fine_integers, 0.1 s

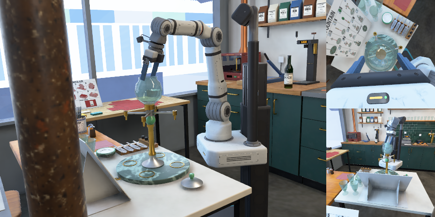R 447 243 442, 29 -16 -94, -47 -88 1, 96. Base. Camera 495 1560 557, -8 -98 -20, -99 9 -5
44725,24304,44223,29228,-7303,5016,9574,0,0,0

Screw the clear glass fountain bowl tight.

44887,24283,43967,30203,-7553,1558,9574,4,1,-1
